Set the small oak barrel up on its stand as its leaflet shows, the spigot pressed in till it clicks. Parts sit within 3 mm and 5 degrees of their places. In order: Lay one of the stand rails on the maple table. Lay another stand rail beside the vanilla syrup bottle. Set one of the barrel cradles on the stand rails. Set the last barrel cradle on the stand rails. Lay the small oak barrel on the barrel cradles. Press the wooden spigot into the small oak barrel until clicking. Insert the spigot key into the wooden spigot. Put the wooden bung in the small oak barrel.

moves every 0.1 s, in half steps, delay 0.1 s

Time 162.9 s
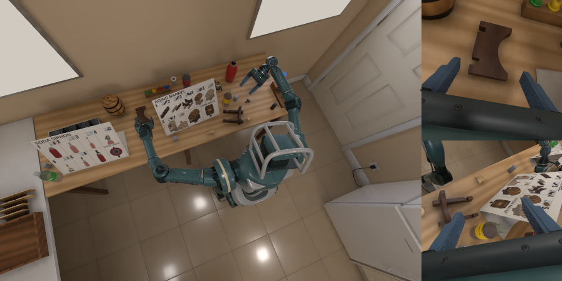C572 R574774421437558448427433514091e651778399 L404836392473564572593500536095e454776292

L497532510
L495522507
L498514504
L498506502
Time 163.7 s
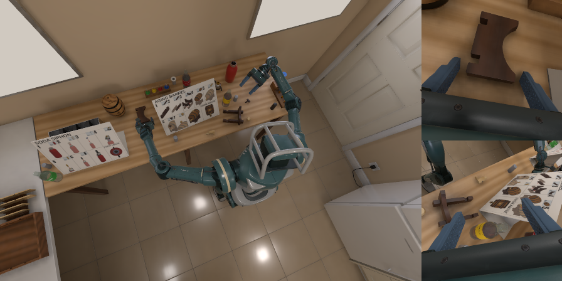C572 R574774421437558448427433514091e651778399 L403842394472564572593500536095e455780295

L500502500500500498460
L500502500500500498460
L502502502500500500460
L502502502500500500490
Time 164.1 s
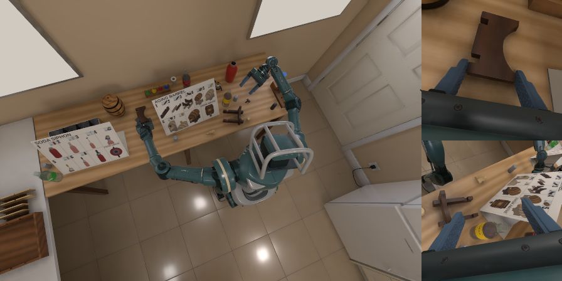C572 R574774421437558448427433514091e651778399 L403842393472564572593500536073e455780295

L502502502500500500490
L502502500498500500490
hold
hold
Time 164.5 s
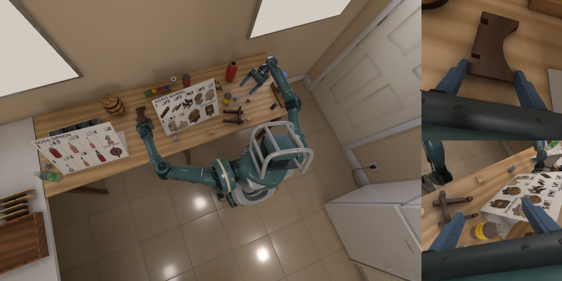C572 R574774421437558448427433514091e651778399 L403842394472564572593500536072e455779295

hold
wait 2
L500490500
L500476500
L498458502
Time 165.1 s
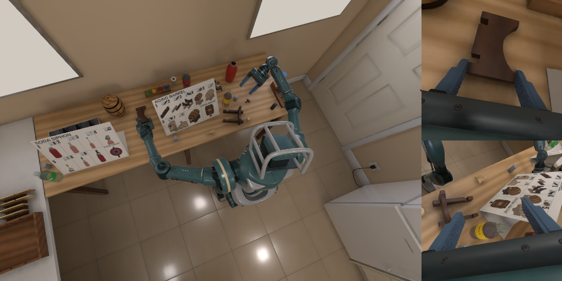C572 R574774421437558448427433514091e651778399 L404841394473564571593500536072e455779295

R496500498502500500460 L498444502502502500500
R480500485504504499460 L497414508502510496500
R458500469506510499460 L500388516503518492500
R432500451510516497460 L502376518503522490500
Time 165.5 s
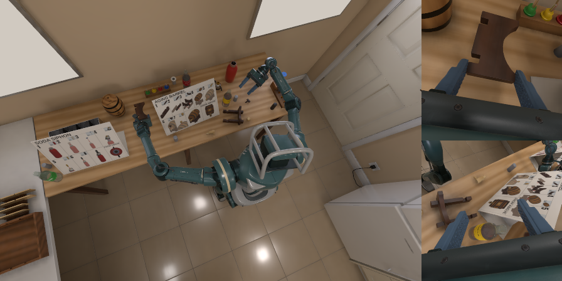C572 R571774419437559450427434515074e650779399 L403826395477564573595498531072e454774292

R415498437513520496465 L508374519503526490500
R406498432514522498500 L514374516503530488500
R404498430516522498500 L521374511504532486500
R404498430514522498500 L533378506504536484500
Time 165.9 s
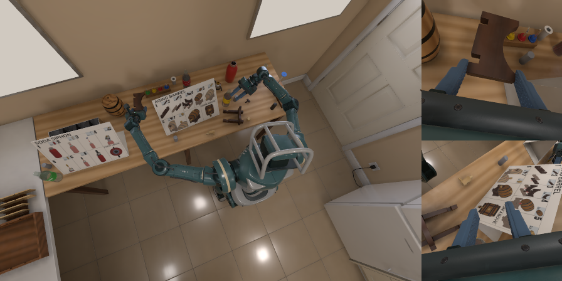C572 R552774406432565466427434519038e648780399 L406799398498563577599489511072e454768297

R404496432514522498500 L546382502502542482500
R406498432514524498500 L568394490502550480500
R406496432514524498500 L590410477505556476500
R406496430516522498500 L608442459505560474500
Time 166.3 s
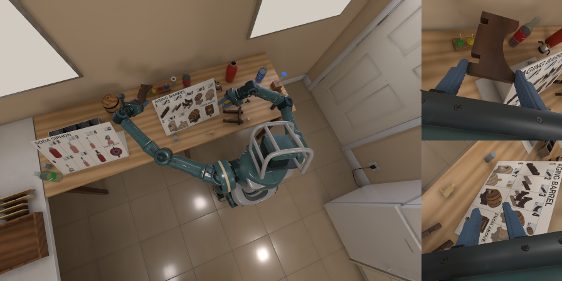C572 R529774389429570487430433525035e632775401 L420772396538558572592474472072e458757312

R406496430517522496500 L620476446505562474500
R409496434515522496500 L617512436505558474500e481540443
R417496439514520498500 L613534431503552476500
R437498454510516499500 L607552431503548478500
